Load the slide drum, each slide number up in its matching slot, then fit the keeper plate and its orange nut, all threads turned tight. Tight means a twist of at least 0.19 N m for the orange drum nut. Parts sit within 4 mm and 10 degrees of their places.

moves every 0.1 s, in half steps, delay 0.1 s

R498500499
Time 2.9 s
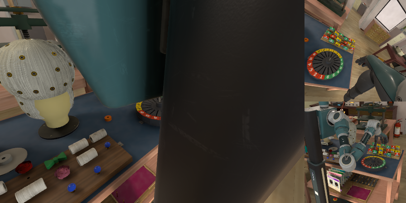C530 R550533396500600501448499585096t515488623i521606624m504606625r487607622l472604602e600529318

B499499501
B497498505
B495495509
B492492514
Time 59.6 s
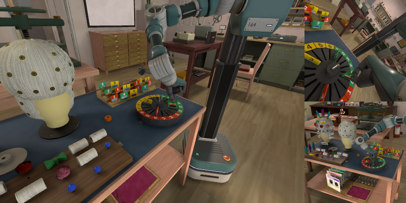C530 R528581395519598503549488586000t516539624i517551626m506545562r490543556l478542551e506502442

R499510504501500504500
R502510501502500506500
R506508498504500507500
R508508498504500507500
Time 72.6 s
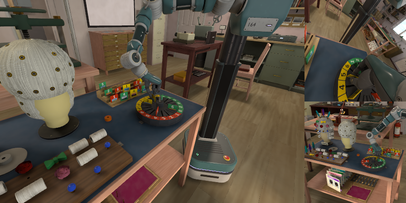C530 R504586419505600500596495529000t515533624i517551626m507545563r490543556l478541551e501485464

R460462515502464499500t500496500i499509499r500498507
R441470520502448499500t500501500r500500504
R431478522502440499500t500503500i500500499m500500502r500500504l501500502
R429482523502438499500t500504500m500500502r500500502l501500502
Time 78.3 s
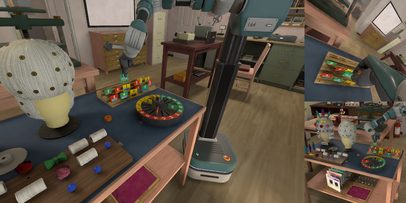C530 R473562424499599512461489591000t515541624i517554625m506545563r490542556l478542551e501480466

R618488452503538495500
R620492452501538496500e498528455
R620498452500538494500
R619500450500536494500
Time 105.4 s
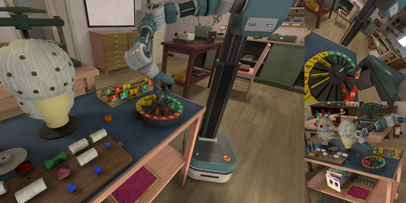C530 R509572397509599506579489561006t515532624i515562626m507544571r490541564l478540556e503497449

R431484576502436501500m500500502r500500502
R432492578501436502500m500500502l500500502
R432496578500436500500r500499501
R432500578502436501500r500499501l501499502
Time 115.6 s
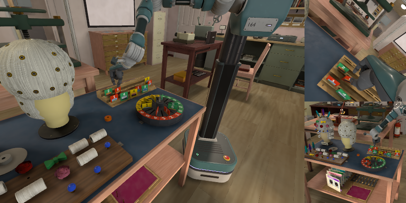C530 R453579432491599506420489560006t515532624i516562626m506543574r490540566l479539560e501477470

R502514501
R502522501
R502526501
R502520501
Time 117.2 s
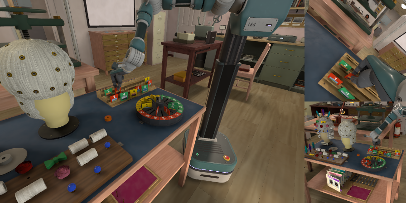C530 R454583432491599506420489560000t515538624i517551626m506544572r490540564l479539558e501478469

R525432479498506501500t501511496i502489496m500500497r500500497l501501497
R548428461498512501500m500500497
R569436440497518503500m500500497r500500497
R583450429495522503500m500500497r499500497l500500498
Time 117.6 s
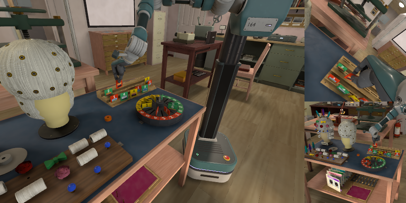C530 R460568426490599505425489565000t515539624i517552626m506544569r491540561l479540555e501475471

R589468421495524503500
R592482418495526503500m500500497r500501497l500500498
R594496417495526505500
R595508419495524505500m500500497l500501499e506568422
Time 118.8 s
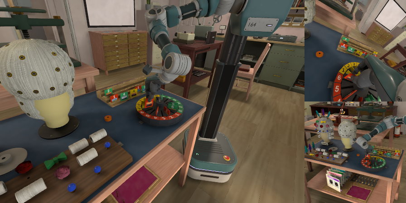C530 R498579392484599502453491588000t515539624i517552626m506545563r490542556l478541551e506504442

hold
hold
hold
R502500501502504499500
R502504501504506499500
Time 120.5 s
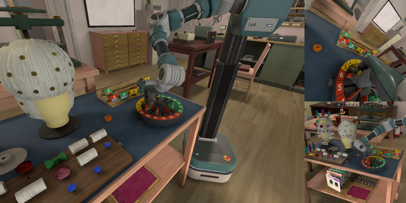C530 R498586391493599512455486588000t515539624i517552626m506545563r490542556l478541551e509508437

R500508500501500498500
R502510501t503511496r500501499l500501500
R503510503
R502506501
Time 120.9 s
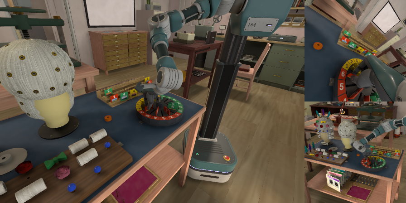C530 R498588391494599513455486588000t516539624i517552626m506545563r490543556l478542551e510509436

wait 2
Rt501505498i500494498
Rt500499500i500499500
R502498501i500501500
R502496501t500499500i500501500
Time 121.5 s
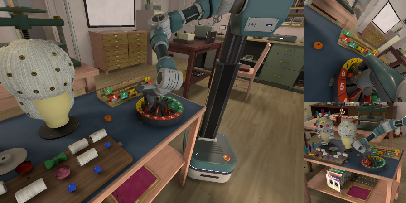C530 R498588391494599513455486588000t515537624i517552626m506545563r490543556l478542551e510509436

R502490501t500498500i500503500
R501480504t501498500i500504500
R496464507t501493500i499513500m500499504r500499504l501498502
R485452514500498500500t500493500i498516499m500498507r500499503l500499503
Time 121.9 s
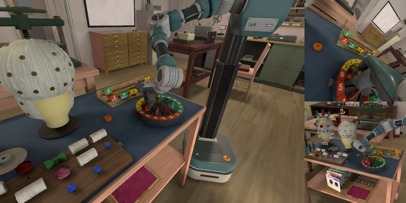C530 R497584391494599512455486588000t516534624i517554626m506544563r490542556l478542551e509507437

R455452535498494501500t499495500i498510499m500498508r500498507l501498506
R427458554498492501500t499500500i499503499m500500503r500499504l500500504
R406470568498490501500t500503500i500498500m500500502l500500502
R400480574498490501500i500497500m500500502r500500502l500500502
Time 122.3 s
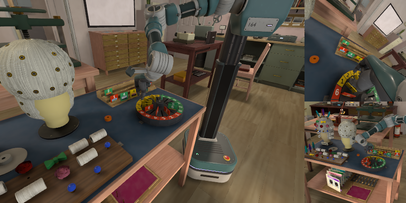C530 R483576401494599511450487586008t515530624i516564625m506543570r490541562l478540557e504498448

R398490576498488501500m500500502r500500502
R398496576498488501500m500500502r500500502
R400502576498488501500m500500502r500500502l501500501
R403508573498490501500r500500502
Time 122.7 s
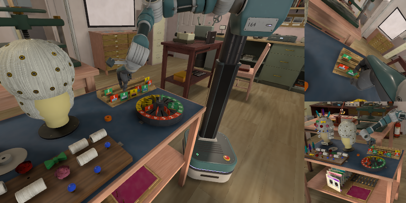C530 R461575417493599509443489581005t515532624i516562625m506542572r490541564l478540558e501488460

R415510564500490500500m500501502
R431510551500492500500l500499501
R453512535498494501500
R475510523499496502500
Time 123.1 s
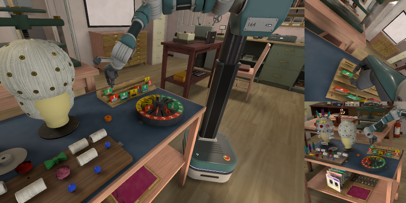C530 R445578428494599508438490578005t515532624i516562625m506543574r490541566l479539559e501486463

R490506511
hold
hold
hold
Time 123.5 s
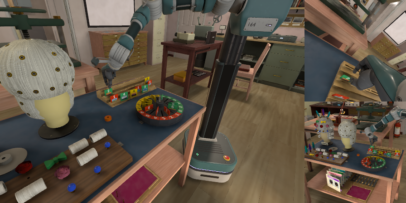C530 R443579429493599508437489577005t515532624i516562625m506543574r490541566l478539560e501486463

hold
hold
R504506501
R504514501
R503522503500502500500
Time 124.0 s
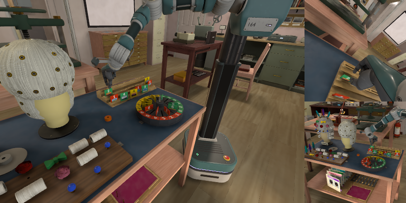C530 R444580429493599508437489577005t515532624i516562625m506543574r490541566l478539560e501487462

R503526503
R504522501
R502512501t500503500i500498500
R502506501t499505500i500496500
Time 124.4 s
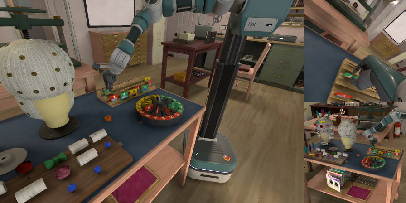C530 R444585429493599508438489578005t515532624i516562625m506543574r490541566l478539560e501490461

Ri500496500
Rt500505500i501495500
R502498501t500505500i500495500
Ri500495500
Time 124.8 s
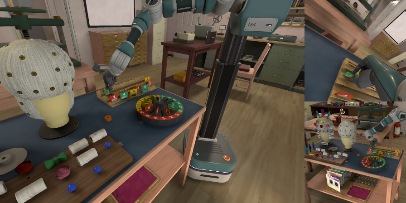C530 R444586429493599508438489578000t515538624i516557626m506543574r490541566l478539560e501491460

Rt500505500i500495500
R502496501t500503499i500497499
R502488501t501507497i501493497m500500498r500500498l501500499
R504478501t501511496i502489495m500500497r500500497l501500497
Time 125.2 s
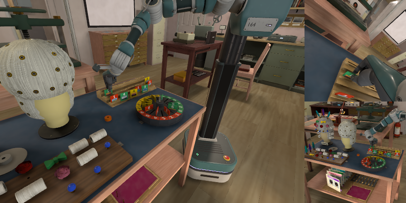C530 R444586429493599508438489578000t515539625i516554626m506543574r490541566l478539559e501490461

R516462500500498500500t502513495i502492496m500500497
R534452497t502514495i501494497m500500497r500500497
R566448491501496498500t502513496i501494497m500500497r500500497l501501497
R595450485503494495500i501494497m500500497
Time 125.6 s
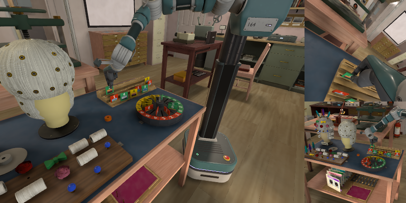C530 R448578428493599508437489577000t515538625i517551625m506544570r490540562l479539557e501483465

R613454481505492495500i501494497m500500497r500500497
R619458479505492497500i501495497m500500497r500500497l500500498
R623464480505492497500t502513495i501495497m500500497l500500498
R625468480505494495500i501495497m500500497r500501497l500500498
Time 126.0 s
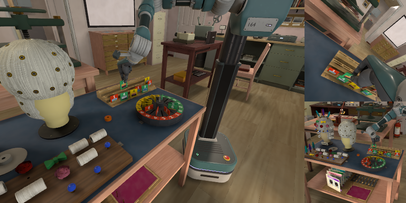C530 R472568424494599511432488573000t515538625i517551625m506544567r490540559l479540553e501478469

R625474480503494495500i501495497m500500497l500501498
R627480479505492495500i501495497m500501498
R629490479505492497500i501495497r499501499
R625500480505492497500i501495497m500501499l500501499
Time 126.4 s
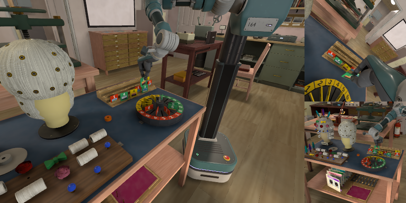C530 R498563420496599514428488568000t515538625i517551625m506544563r490541557l479541551e501482465

R611520481505494497500i501495497r499502499
R589538485503494497500e508558450
R556558492e508546461
R526564497
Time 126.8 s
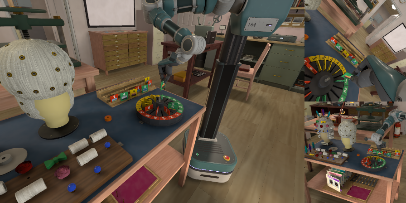C530 R519568416497599516424487564000t515538624i517551625m506545563r490543556l478542550e502495455

R509554502501500498500
R503536503
R502516501
R502504501
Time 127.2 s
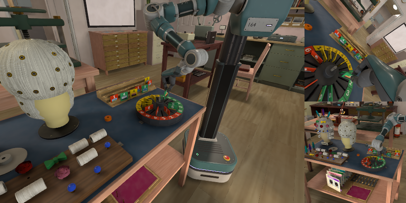C530 R521579416498598517424487564000t515538624i517551625m506545563r490543556l478542550e503499453

hold
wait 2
R502500501498502499500
R500504500495506497500
R500508500495506497500
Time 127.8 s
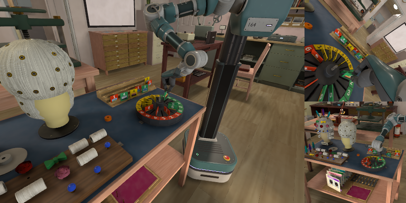C530 R521580416499599515425489566000t515538624i517551625m506545563r490543556l478542550e503499453

R501508502
R502510501
R500510500498500501500
R500510500496500501500t503513496i501495497
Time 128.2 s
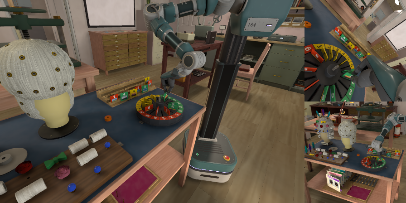C530 R521582416500599514426491567000t515538624i517551625m506545563r490543556l478542550e503499453

R503508503495500503500
R505508505493500504500
R505510505491500504500
R504510507491500506500
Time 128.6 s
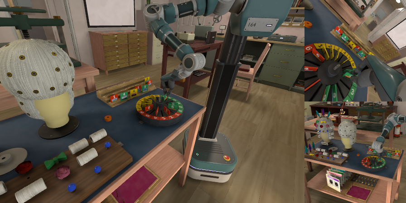C530 R521584416498600510426492567000t515538625i517551625m506545563r490543556l478542550e503499454

R506510507493500506500
R506510507493500506500
R505510505495500503500
R503508503
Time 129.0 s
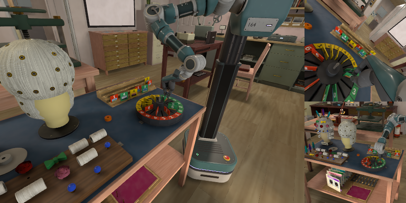C530 R522586417494600505427492567000t516538625i517551625m506545563r490543556l478542550e504500454

R502508501i501495497
R502510501i501495497
R502508501i500495497
Ri500495497
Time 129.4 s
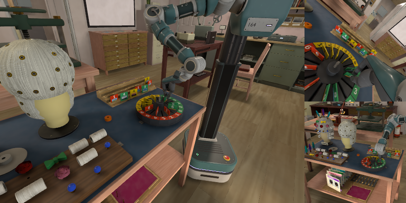C530 R522588417494600504427493568000t516538625i517551625m506545563r490543556l478542550e504501454

hold
Ri501496497
hold
Rt502506498i501497499
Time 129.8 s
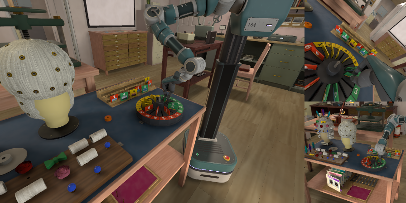C530 R522589417494600504427493567000t515540624i516553626m506545563r490543556l478542550e504501454

R502498501t500498501i500497500
R501496502t500496500i500498500
R501496502i500499500
R502492501t501497500i500501500
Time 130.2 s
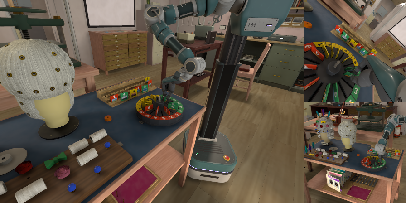C530 R522588417494600504427493567000t515537625i516553626m506545563r490543556l478542550e504501454

R502486501t500497500i499502500
R499474504t500492500i499509500m500499504r500499504l500499503
R496462509t500492500i499512500m500499506
R482456527501506502500t500495500i499510500r500498507l501498506
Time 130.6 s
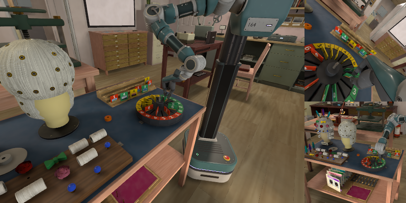C530 R521584417494600504427493568003t515532625i516556626m506544565r490542558l478541552e503498456

R461462556501512502500t500499500i500504499m500500503r500500504l500499503
R442474579501516502500t500503500m500500502r500501503
R433490592502518501500i500499500m500500502r500500502l500500502
R430502597502518501500m500500502r500500502
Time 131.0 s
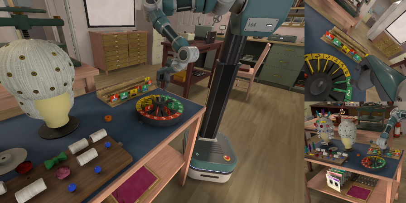C530 R512578430493600505433492574008t515530625i516562625m507544569r490542563l478540556e501483467

R430510597502518501500m500500502
R438514587502518501500m500500502r500499501l501500502
R448516571502514501500m500500502r500499501
R462516553502510499500m500500502
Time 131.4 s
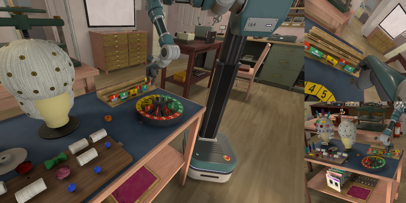C530 R497580449493599507443490582007t515531625i516562626m507544572r490541565l478539558e502471473

R476516533502506499500m500500502r500499501
R490512517
R500504506501502502500
hold
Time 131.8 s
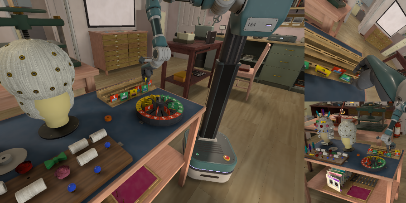C530 R492583456494599509447489584006t515531625i516562626m507544574r490540566l479539559e502470473

R502498499500500500500
R502500499
hold
hold
hold
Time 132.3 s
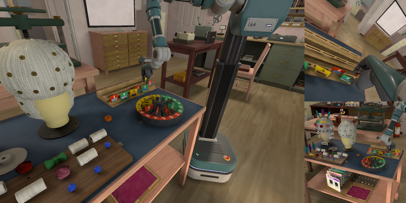C530 R492583456493599509447489584006t515531625i516562626m507544574r490540566l479539559e502470473

hold
hold
R501500498
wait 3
R502506501
R502514499
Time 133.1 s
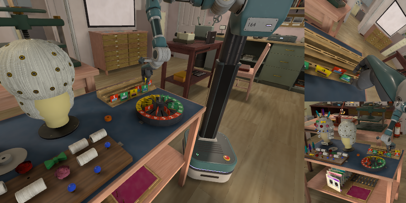C530 R492584455493599509447489584006t515531625i516562626m507544574r490540566l479539559e502471473

R502524499
R504526499
R504522501
R502514501t500504500i500496500
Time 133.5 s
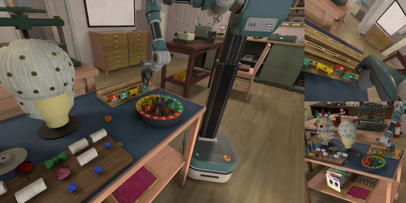C530 R493589455493599509447489584006t515531625i516562626m507544574r490540566l479539559e501475471

Rt500506500i501493500
R502502501
Rt500506500i501493500
Rt499505499i500494499
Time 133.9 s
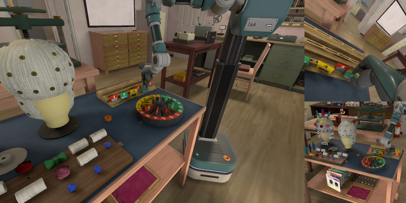C530 R493590455494599509447489584000t515536625i516556626m507544574r490540566l479539559e501476471

R500500500t499505499
Rt500503499
R502498499t501507498i501492497m500500499r500500499l500500499
R502488501t502511496i502488495m500500497r500500497l500500497
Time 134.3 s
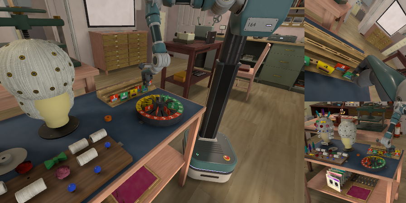C530 R492590455493599509447489584000t515539625i516553626m507544574r490540566l479539559e501476471

R502478499t501512496i502487495
R507462494i502488496m500500497r500500497l501501497
R516450483m500500497r500500497l501501498
R531440461501502498500t502511496m500500497l501501498
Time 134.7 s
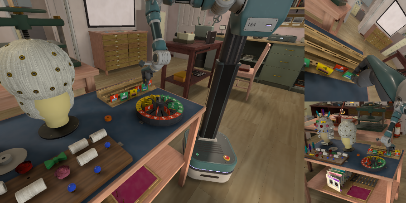C530 R493584454493599509447489584000t515539624i516552626m507544571r490540562l479540556e502471473

R548434438503502495500m500500497r500500497l500500498
R558436423505504495500
R564444415505504495500m500500497r500501497l500500498
R568452412505504495500
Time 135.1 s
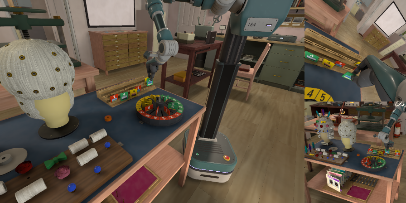C530 R503571441497599511448489585000t515539624i517552626m507544567r490540559l479540554e501474471

R569460409505504495500
R569474409505504495500m500501497r500501498l500501498
R568488412505502495500e505576424
R559512427503502495500e509558423
